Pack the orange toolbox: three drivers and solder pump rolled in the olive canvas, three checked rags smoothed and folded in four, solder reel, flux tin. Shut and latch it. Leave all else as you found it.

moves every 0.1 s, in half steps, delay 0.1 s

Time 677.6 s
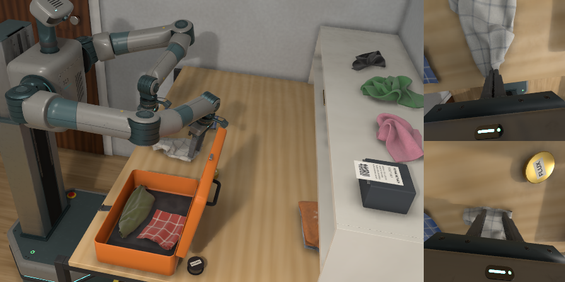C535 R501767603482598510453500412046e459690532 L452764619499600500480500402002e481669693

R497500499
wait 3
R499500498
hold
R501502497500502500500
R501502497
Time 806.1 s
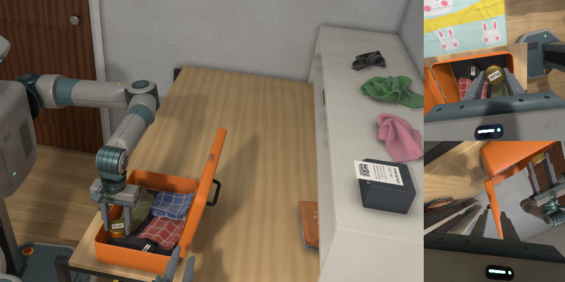C535 R497720431514507599420442515036e405698376 L446745471500600500402499519054e455675555

L498546501e502524495
L498550501
L498550501
L496548502
L497542504
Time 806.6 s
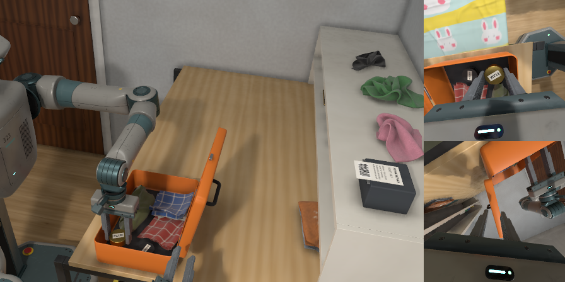C535 R497720431514507599420442515036e405698376 L446756471500600500402500520054e456681555

L496530502
L498518501
L499508503
hold
hold
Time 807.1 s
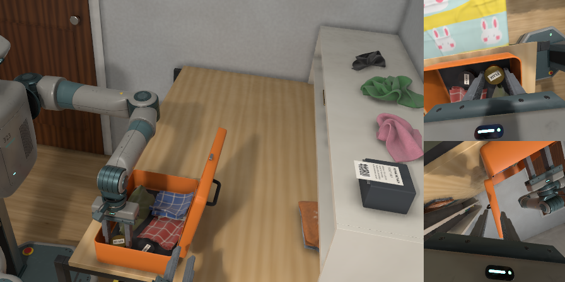C535 R497720431514507599420442515036e405698376 L446761471500600500402500520054e456684555

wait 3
L498498501
L498500501
L498504501
L498506501
L498506501
L498506501
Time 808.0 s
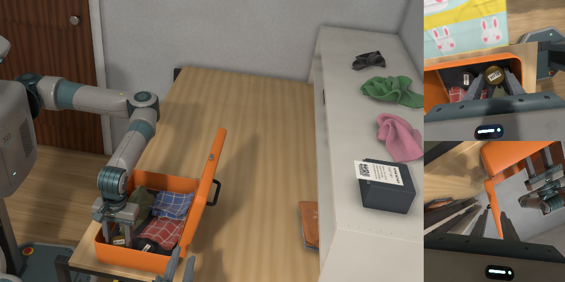C535 R497720431514507599420442515036e405698376 L446762471500600500402500520054e456685554

L497508504
L497508504
L497508504498498501500
L498508501
L498508501
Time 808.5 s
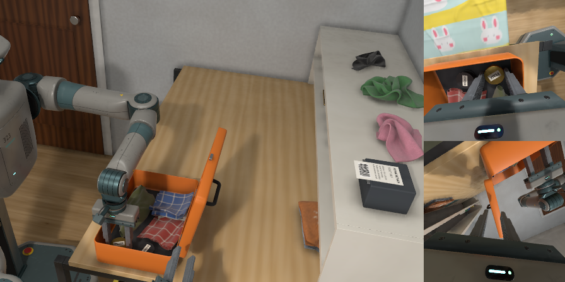C535 R497720431514507599420442515036e405698376 L445764471500600500402500519054e456686555

L498508501
L498506501
L498504501
L499502503
L499502503
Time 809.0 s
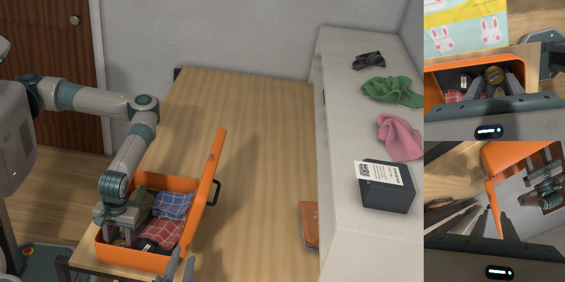C535 R497720431514507599420442515036e405698376 L445766471500600500402500519054e456687555

hold
hold
L499498503
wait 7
L498498501500500500514
L498498501500500500510
hold
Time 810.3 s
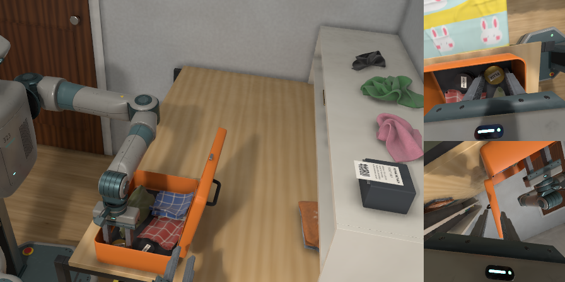C535 R497720431514507599420442515036e405698376 L446766471500600500402500519068e456687555

hold
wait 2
R499498503500500504500 L497494504
R502496504502500508500 L497490504
R506496506505502518500 L499476503
R508496507507502526500 L498464501
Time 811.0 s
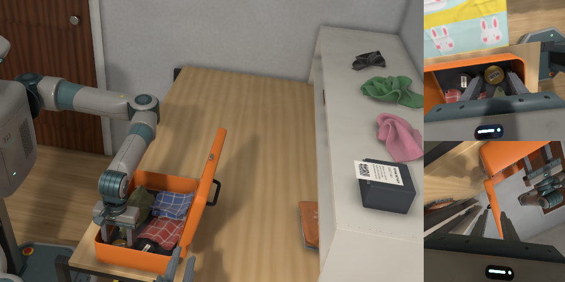C535 R498720431514506599424437515036e405698377 L446764471500600500402500519064e456687555

R509498509507502535500 L498452501
R512496509509502538500 L496448502
R513496511508504541500 L497446504502500499500
R515494510510504540500 L499444503
R515496510510504540500 L497444504
